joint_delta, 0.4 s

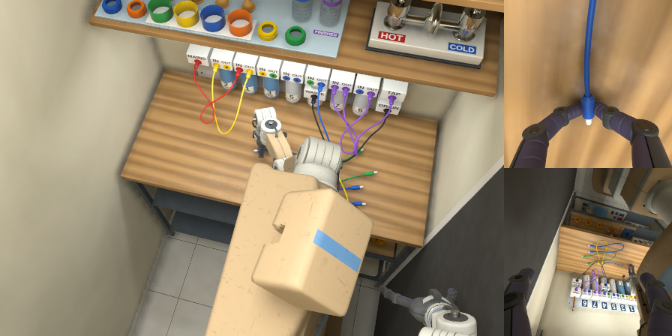R joints 119 11 -81 100 -66 33 4, 297 38 536, -10 47 -87, -98 -21 0, 126, tips 0 -74 146, 0 74 147. L joints -14 10 120 62 -2 -76 -14, -218 572 16, -11 -3 -99, 23 -97 0, 9, tips 0 13 145, 0 -12 145. Torso joints 752. Base. Camera 46 -233 1622, -16 41 -90, 97 24 -6

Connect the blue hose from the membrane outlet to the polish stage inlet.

R500501500501500500500500t500500500 L506504526629424376420491t500476488i500534480 B500500500
